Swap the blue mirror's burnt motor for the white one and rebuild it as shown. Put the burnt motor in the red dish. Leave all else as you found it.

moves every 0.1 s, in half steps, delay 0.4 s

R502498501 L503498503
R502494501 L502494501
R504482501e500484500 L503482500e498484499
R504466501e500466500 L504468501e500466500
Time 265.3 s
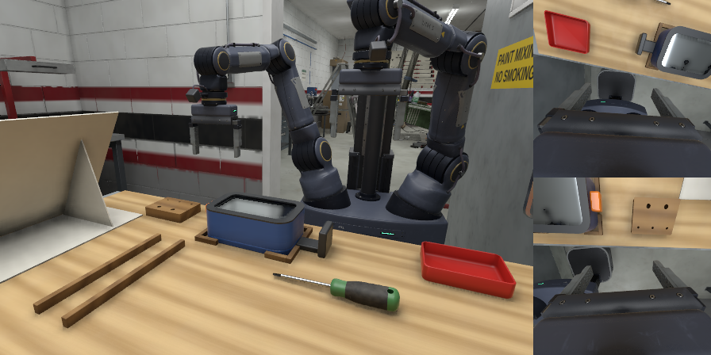C516 R466542446500600500404500529110e509474511 L550523402500600500404500529110e615477444

R503454503e500458500 L504454501e500458500
R502446501e500458500 L502446501e496460499
R502448501e500458500 L502450501e498458499
R502454501e498458499 L503456503e500458500
R503456503e498458499 L504456501e500458500
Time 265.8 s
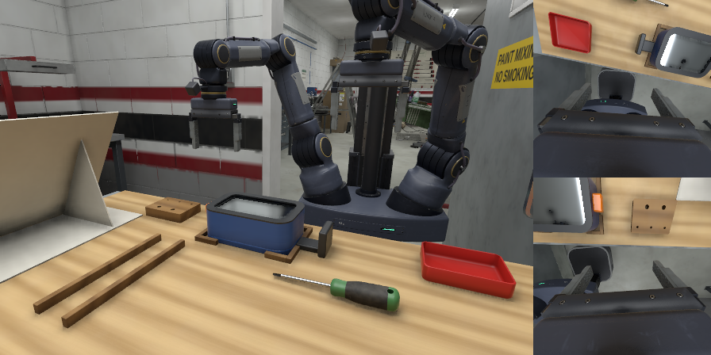C516 R466537446500600500404500529110e509470511 L550518402500600500404500529110e615474444

R504458501e500460500 L503458503e500460500
R504460501e500458500 L503460503e501460498
R502460501e498458499 L502460501e501460498
R502464501e498458499 L503466500e500458500
R502476501e498468499 L503478503e502466501
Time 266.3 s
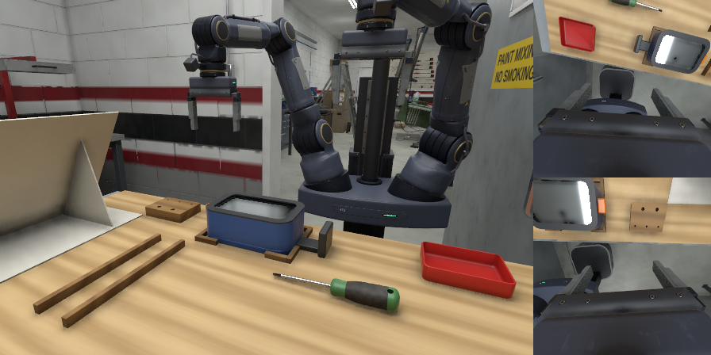C516 R466524446500600500404500529110e509459512 L550505402500600500404500529110e614463444

L503490503
hold
hold
hold
hold
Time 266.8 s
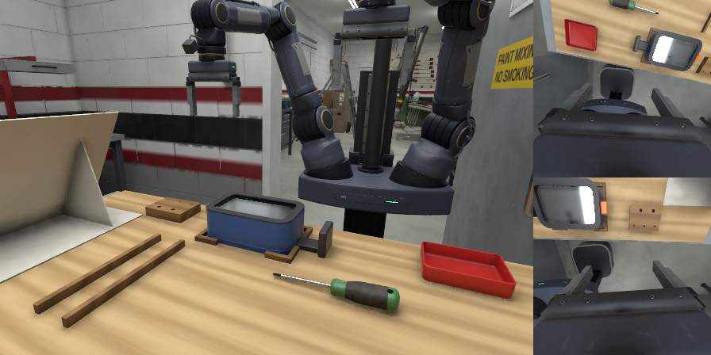C516 R466516446500600500404500529110e509448511 L550497402500600500404500529110e615452444

B501498499
B505489496
B510477492
B516464488
B520454485
R496502502 B523448483
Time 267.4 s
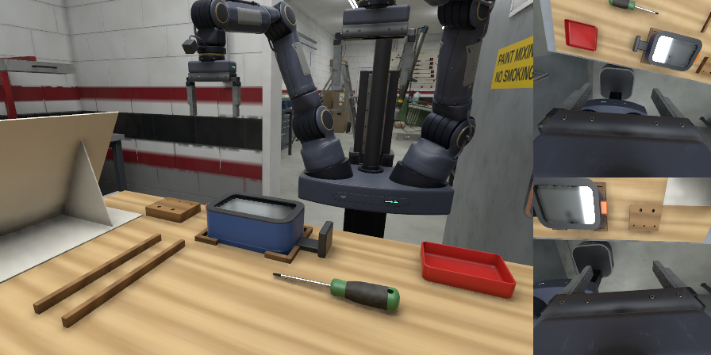C516 R466516446500600500404500529110e509448511 L550497402500600500404500529110e614452444

B525444481
B524445481
B522448483
B520454485
B516464488
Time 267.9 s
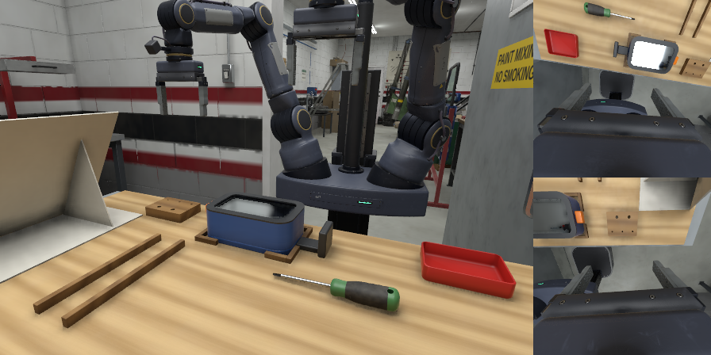C516 R442516450500600500406500534110e487448513 L523497402500600500406500534110e589452441

B512474491
B506486495
hold
hold
hold
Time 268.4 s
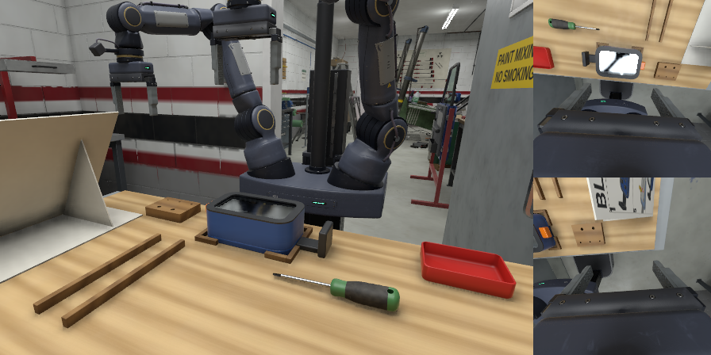C516 R410516456500600500408500539110e460448517 L488497403501600500408500539110e558451438

hold
hold
hold
hold
E504500
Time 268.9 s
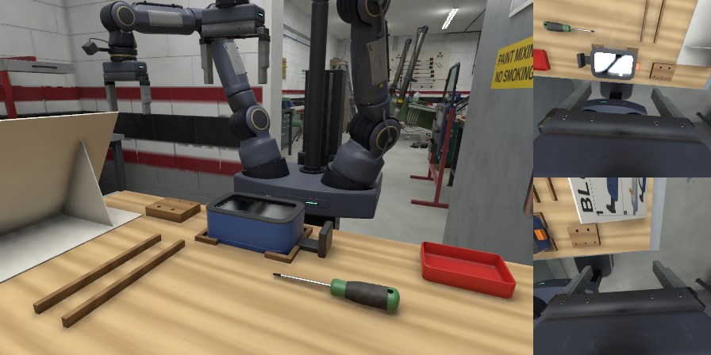C516 R407516457500600500408500540110e456448517 L484497404500600500408500540110e553451438

E524500
E555499
E586499
E603499
E597499
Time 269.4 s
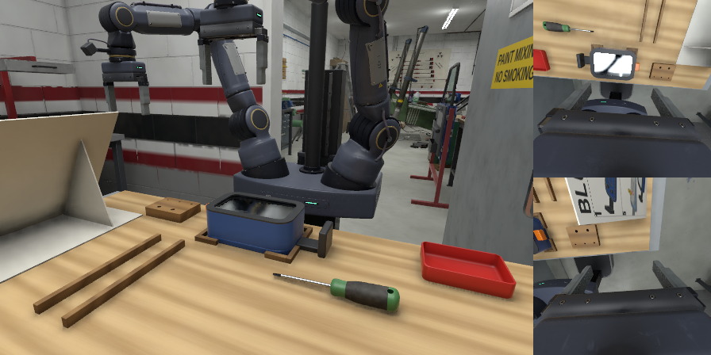C516 R406516457500600500408500540110e456448517 L484497404500600500408500540110e553451438

E570499
hold
hold
hold
hold
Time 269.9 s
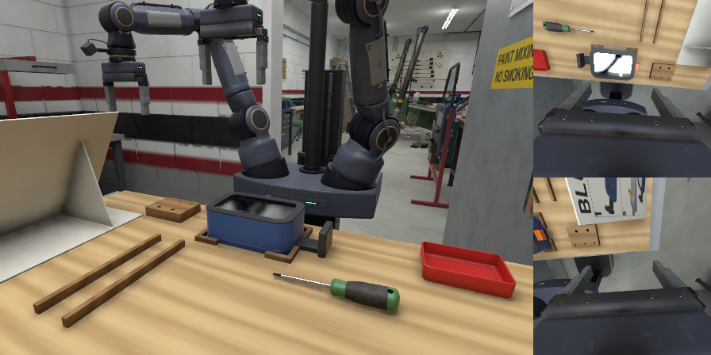C516 R406516457500600500408500540110e456448517 L484497404500600500408500540110e553451438

hold
hold
R497498499497504499460 L506506499500504500460
R475490485487528495460 L528536493500528500460
R451482470478556491460 L552566484500556500460
R438478463473568486500 L564582481500568500500
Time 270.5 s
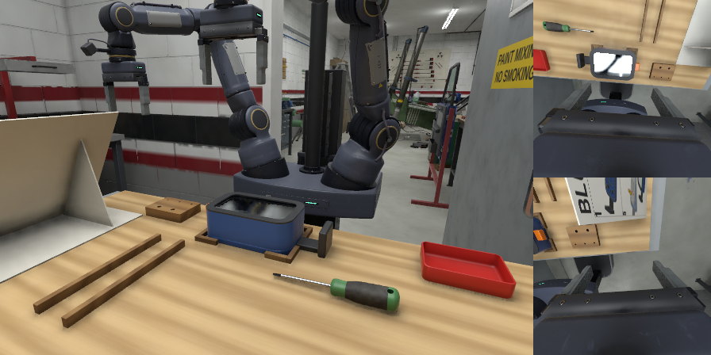C516 R406516457500600500408500540110e456448517 L484497404500600500408500540110e553451438

R438478463472568482460 L564582481500568500500
R437478465472568478467 L564582481500570500500
R438478463475566474500 L562580482501570502500
R436476462475566470500 L564584481501570502500
R438476463476564467500 L564582481500568500460
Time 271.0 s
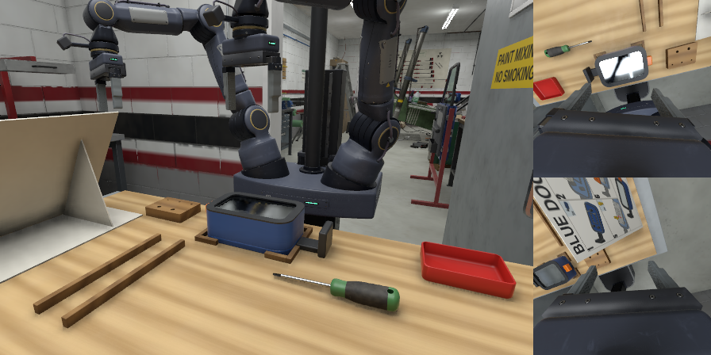C516 R395513450506598483432517572085e452449513 L494512400501600500432500573110e562450436

R436476464476564463500 L566584480498570501460
R439476465477560460500 L561584480498570501500
R436476464478558457500 L563584479500570500500
R442476466480552457500 L560578483500566500500
R466484480487530473500 L538546491500540500500
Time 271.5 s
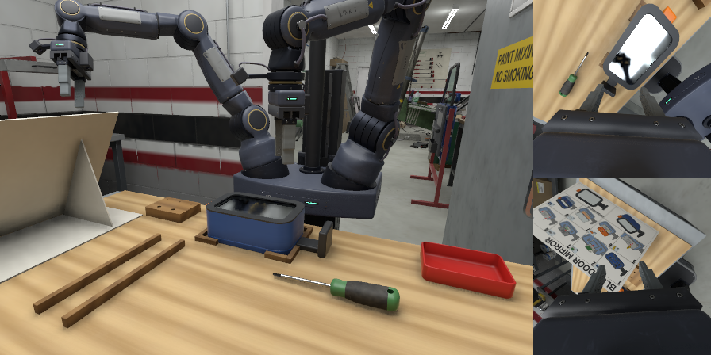C516 R377507440513588455494546589060e440455505 L511535395500600500490500600058e574450432

R491492495496510491500
R503496501 L504500500498502501500
L503498501
hold
hold
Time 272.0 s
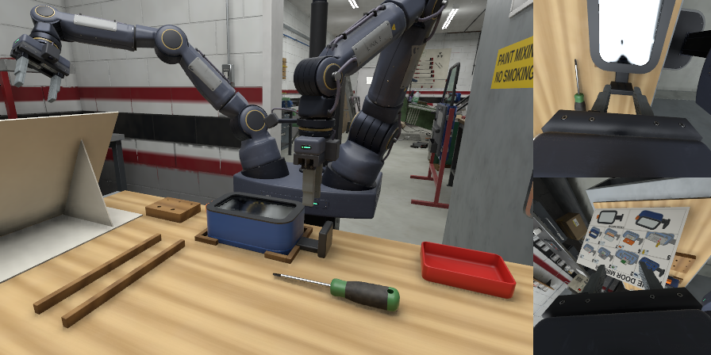C516 R363502432517575436545552573060e427467499 L523553390500600500540500592040e580453426

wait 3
R505496502
L505498502
hold
R504496503
hold
R509496500
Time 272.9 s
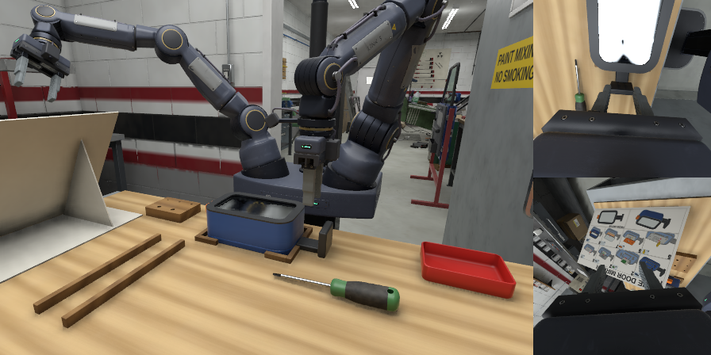C516 R364502432517575436545552573060e427467499 L523553390500600500540500592040e580453427

R545490492505500502500
R584482487512500503500
R603478484515500504500
R601480485516500506500 L503500501
R601480484515500504500
R599480484515500504500
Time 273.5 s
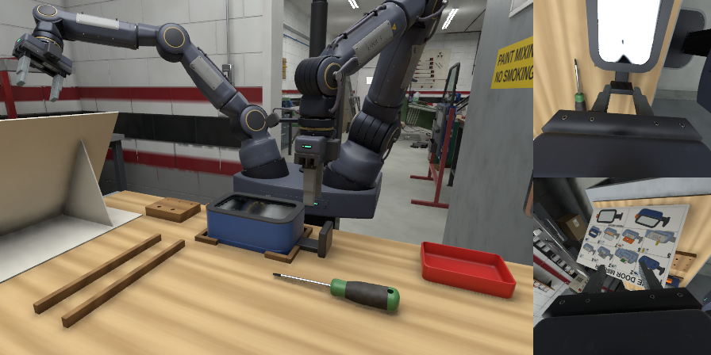C516 R367501432517576437545551574060e430463500 L523553391500600500540500592040e580453427

R601482484517500503500
R602484483517500503500
R596496483515500504500
R591512486515500504500
R583532489515500504500
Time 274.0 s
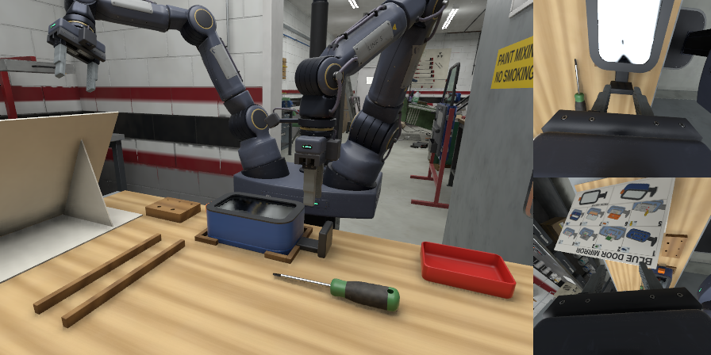C516 R394496427513585449543542580060e447451507 L524553391500600500540500592040e580453427

R579548489515498504500
R575562489517498503500
R569572492517500503500
R569578492515500504500
R569578492515500504500
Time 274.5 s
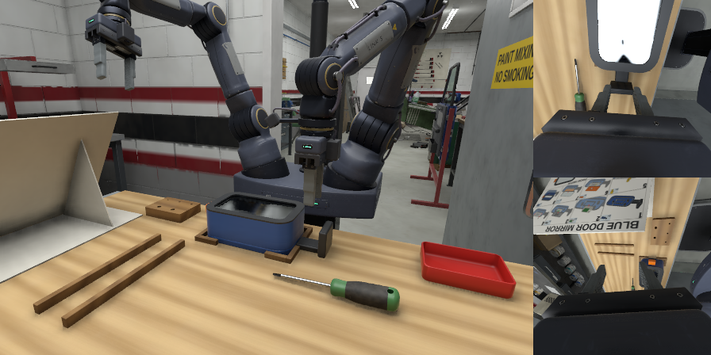C516 R419498423509592462542531585060e454448512 L524553391500600500540500592040e580453427

R566576491515500504500
R568578490515500504500
R569578492515500504500
R569576492515500504500
R569576492514500502500
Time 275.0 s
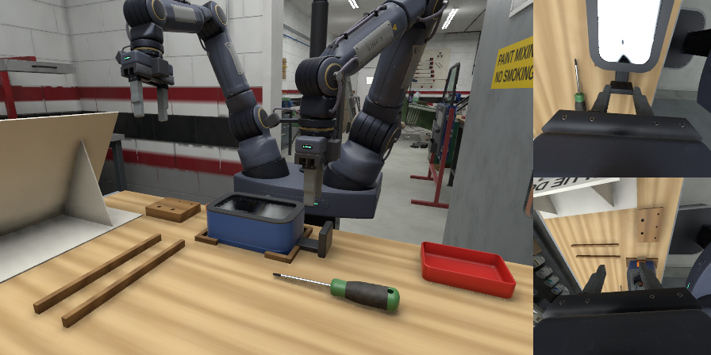C516 R437518420506597476541519589060e454448509 L524553391500600500540500592040e580453427

R566576491514500502500e494516432
R566576491515500504500e497518424
R561570493513500505500
R540544496508500503500
hold
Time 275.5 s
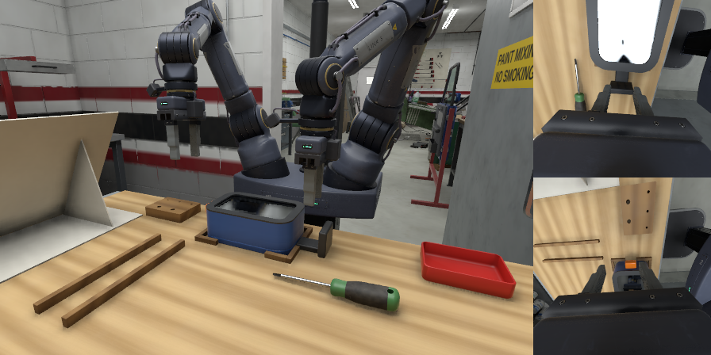C516 R456539417502600491540508591060e453450495 L524553390499600500540500592040e580453427

hold
hold
hold
hold
hold
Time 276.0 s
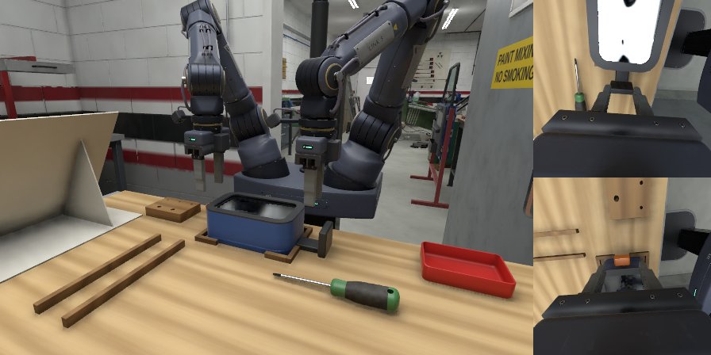C516 R468554415499600500540500591060e454453480 L524553390499600500540500592040e580453427

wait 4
R499500503 L499498503
hold
hold
hold
L468508517
R503502501 L438518532
R504524498500498500500 L430522535
R505548497 L443522529
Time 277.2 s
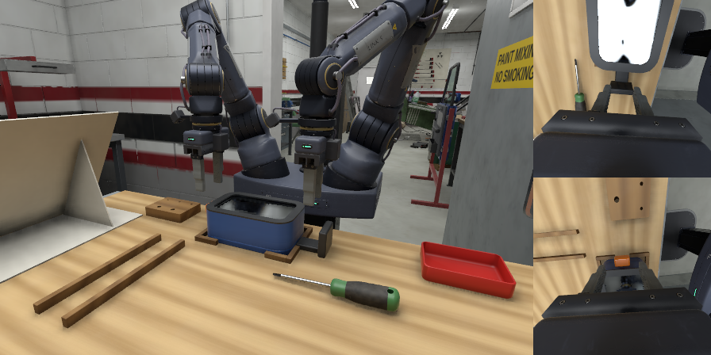C516 R467554415500600500540500591060e454453480 L523553391499600500540500592040e580453427

R506558499 L466526518
R504558500 L488530508
R503556501 L501530502
R501554502 L503526501
R499534503 L503518501
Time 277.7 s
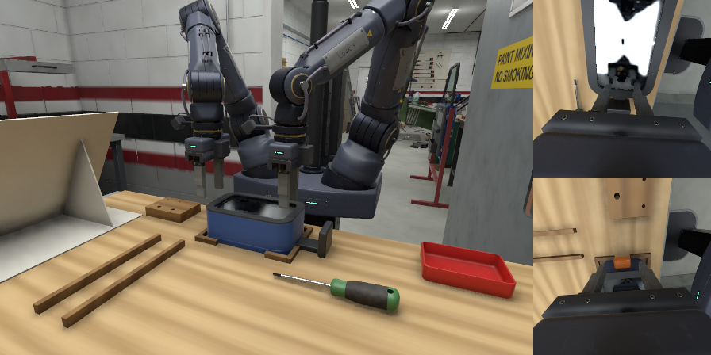C516 R468559415500600500540500592060e454455477 L510557397500600500540500592040e570455424

R501512502
hold
R500498500499500498460
R500498500500500500460
R501498502500500500460
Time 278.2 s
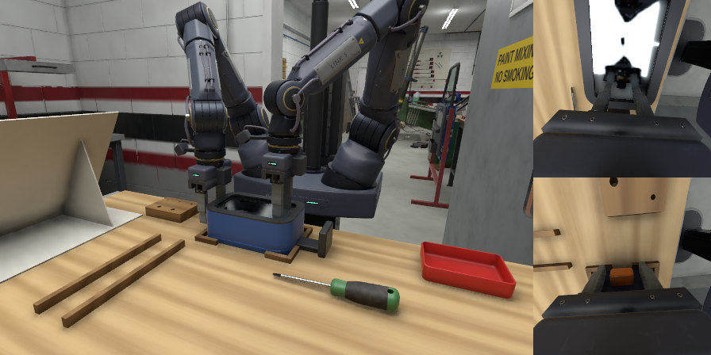C516 R469573415500600500540500592060e454459468 L509562397499600500540500592040e567457421

R503498501
R501498502500500500460
R500498500500500500460
hold
hold
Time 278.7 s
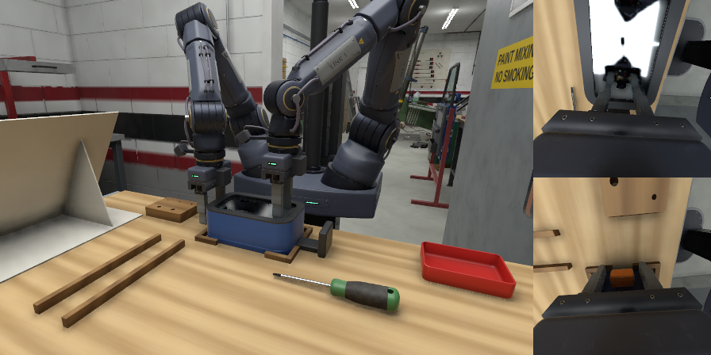C516 R468573415500600500540500592056e454459468 L509562397500600500540500592040e567457421

R501498502
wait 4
R501490502
R501484502
R501478502
R502480499
R502486499
hold
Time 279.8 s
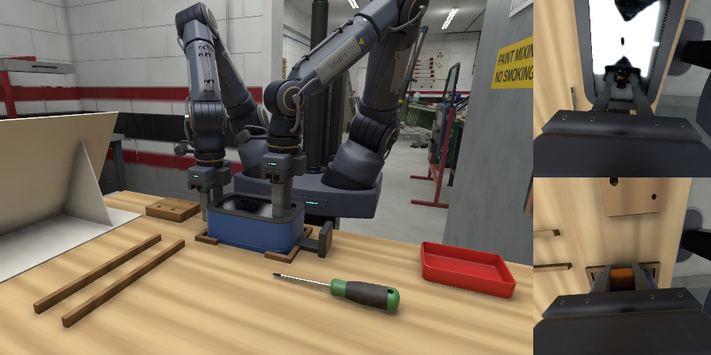C516 R468573415500600500540500592035e454459468 L509562397500600500540500592040e567457421

R500496500
hold
hold
hold
R503498501498500496500 L506478499500498500540
L517444494500498500540
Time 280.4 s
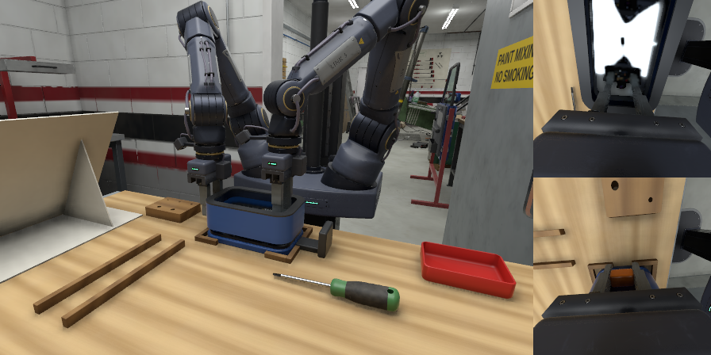C516 R468569415500600500540500592035e454458470 L509562397500600500540500592040e567457421

L549444481498500501540
L583474470498500501540
L597498461500500500540
R501490502 L590512462500500500531
R500452500 L556546478
R497414504 L523574493
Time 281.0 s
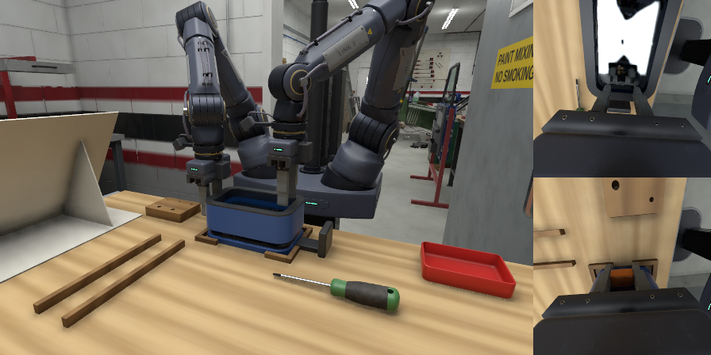C516 R468569415501600500540500592035e454458471 L513554395500600500540500592042e574454425

R485414516 L503554501
R469434532 L501520502
R445464552
R428486567
R421498572
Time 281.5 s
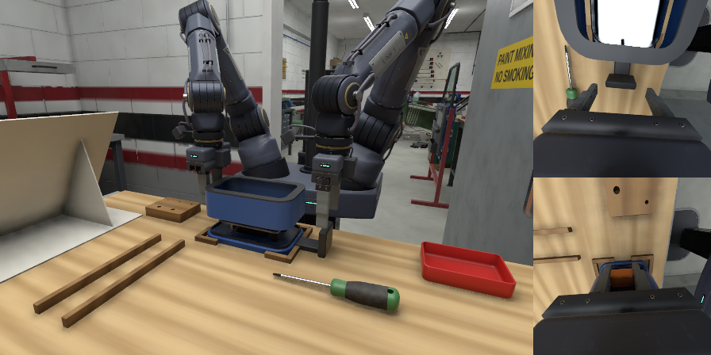C516 R468560415500600500539500592035e454455477 L531563388499600500540500592088e581455423

R420500573
R419500576
R420498575
R419498571
R417498568
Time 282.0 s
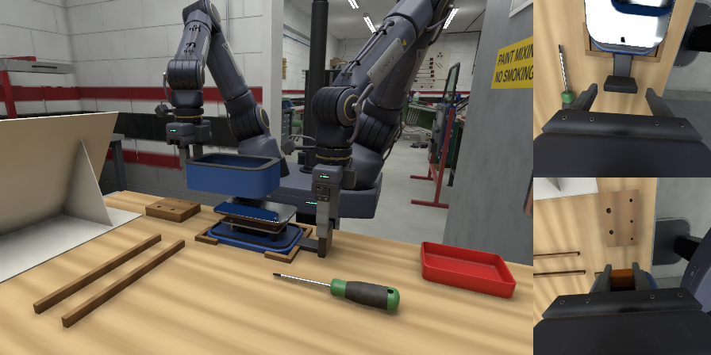C516 R453551428501600500539500592035e452450495 L531565388500600500539500592088e580456422

R414498561
R408498554
R404498550
R403498543
R402498542
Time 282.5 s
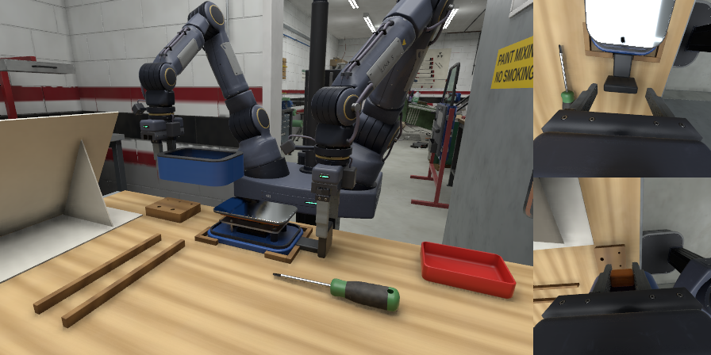C516 R430551448501600500539500592035e453449509 L531565388500600500539500592088e580456422

R400498541
R398498541
R400500541e459524484
R414510534e458526487
R430526529
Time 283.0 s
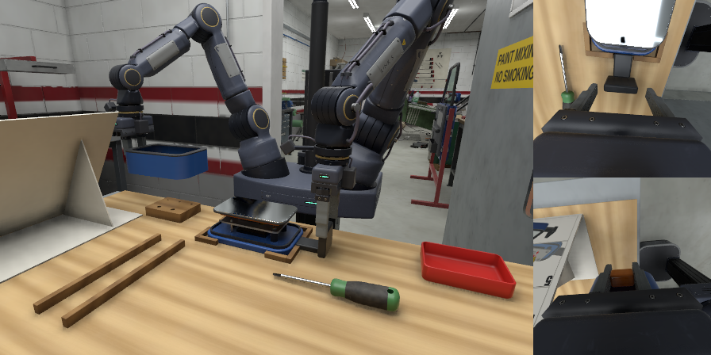C516 R404551461501600500539500592035e449450509 L531565388500600500539500592088e580456422

R459558517
R489586505
R503592501
R504574500498500501500
R504552500
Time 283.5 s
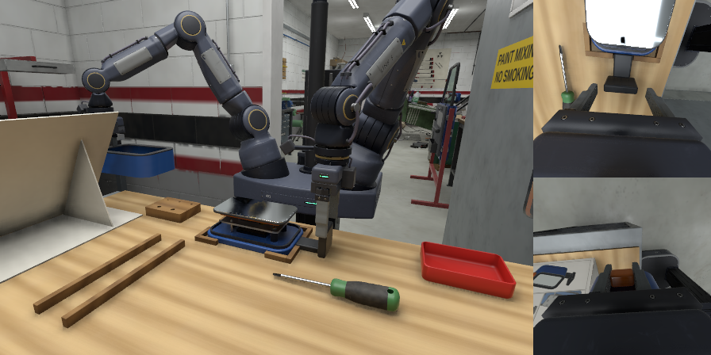C516 R379554470501600500539500592035e438457503 L531565388500600500539500592088e580456422

R504530500
R505512502
hold
hold
hold
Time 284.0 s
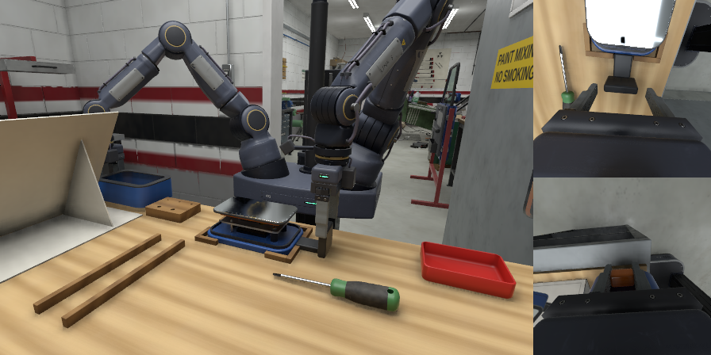C516 R377575471500600500540500592035e429464498 L531565388500600500540500592088e580456422

hold
hold
hold
L502500499
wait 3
R503500501500500500522
hold
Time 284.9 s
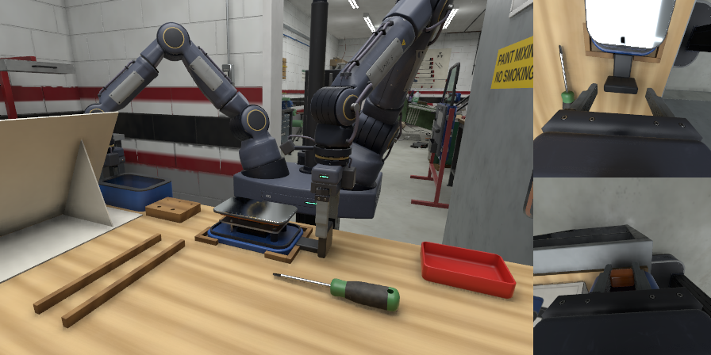C516 R377577471500600500540500592035e429465497 L531565388500600500540500592088e580456422

L503498501
hold
hold
hold
R502472499
R502428499
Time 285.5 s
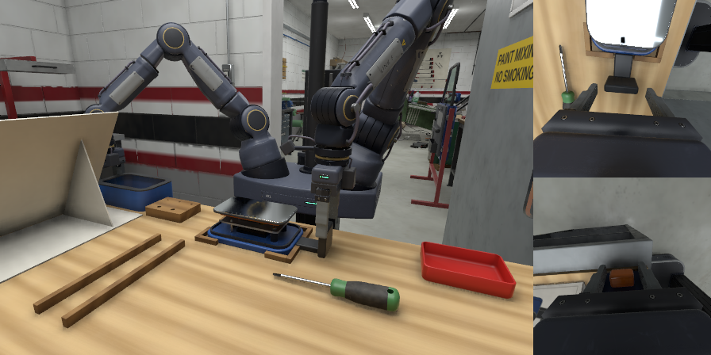C516 R377577471500600500540500592057e429465497 L531565388500600500540500592088e580456422

R507402501500500500540
R514402502500498500540
R537422503500480500540
R571456504500454500540
R597484505500436500540
R608496504500432500540
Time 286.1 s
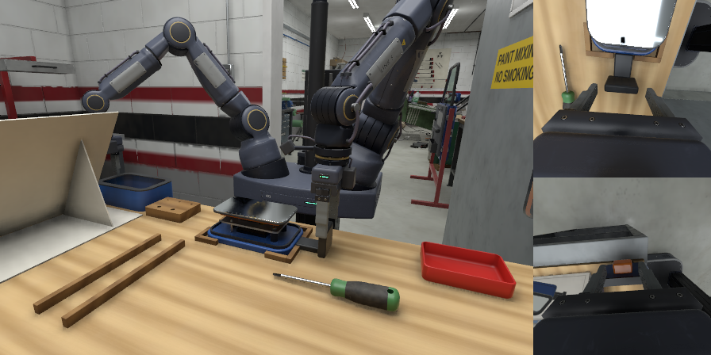C516 R378565471500600500540500592057e434460500 L531565388500600500539500592088e580456422

R609498502502432499527
R608498494502430499500
R601498479500430500500
R597500466499432498500
R592500452499432498500
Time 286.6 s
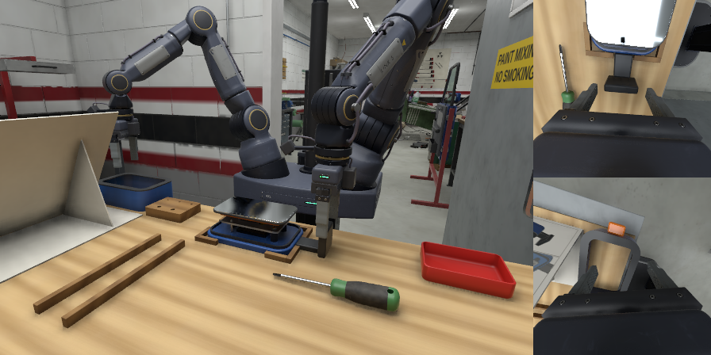C516 R396554471499600500499500600097e448451511 L531565388500600500539500592088e580456422

R587500441502432499500
R584498434500432500500
R585498431499432498500
R585498431499432498500
R584500429500432500500
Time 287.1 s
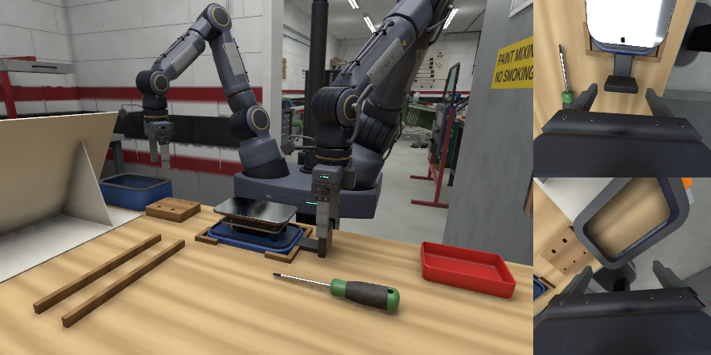C516 R423554464500600500438500578110e457448517 L531565388500600500539500592088e580456422

R584500429500432500500
R583498432499432498500
R585498431499430498500e477516431
R584498429499432498500
R582500430500434500500
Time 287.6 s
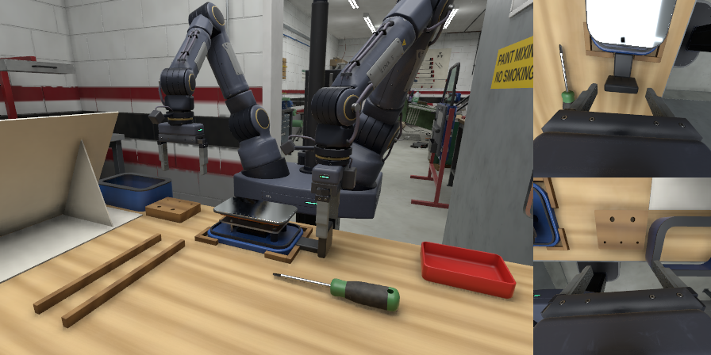C516 R446554445499600500403499525110e452449508 L531565388500600500540500592088e580456422

R586500429500430500500
R586498429499430498500
R582498430499432498500
R585500431497432499500
R585500431498432501500
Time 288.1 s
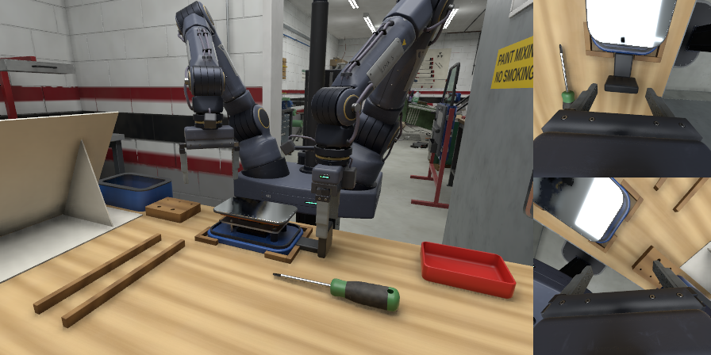C516 R468554426500600501408500462110e447453489 L531565387500600500539500592088e580456422

R566498447498446501500
R532498474500474500500
R505500497499494498500
hold
hold
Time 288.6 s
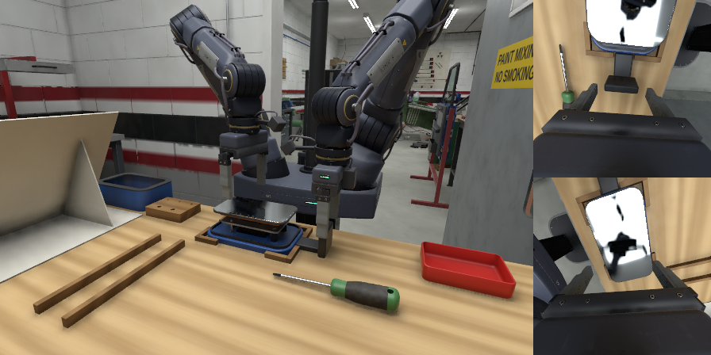C516 R491554407500600500450500414110e451462466 L531565387500600500539500592088e580456422

R499498503
hold
hold
R498522501 L499526503
R496544500 L497552504500502500500
R496554500 L496560502
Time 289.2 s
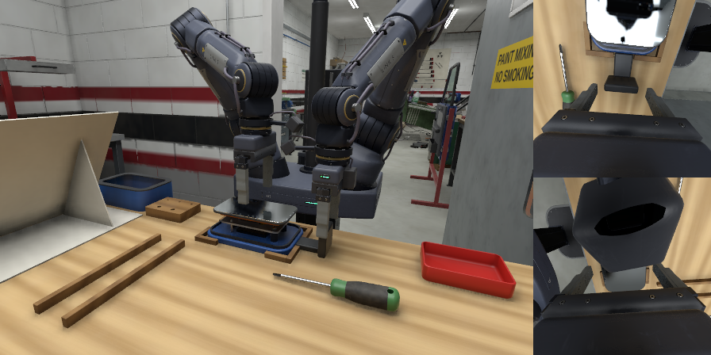C516 R495554404500600500460500408110e452464462 L531565387500600500539500592088e580456422

R498546501 L499548503
R502526504 L502528504
L501508502500500500500
hold
R499498503498502501460 L499498503500500500460
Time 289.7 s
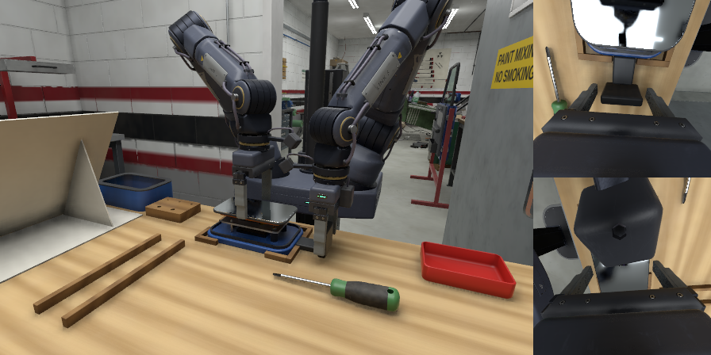C516 R494563403500600500460500408110e452467459 L531576387500600500540500591088e576459417

R499500503500502500460 L499498503500500500460
R501500502500500500460 L501498502500500500460
L501498502500500500460
L501498502500500500460
R501498502500500500490 L501498502500500500490
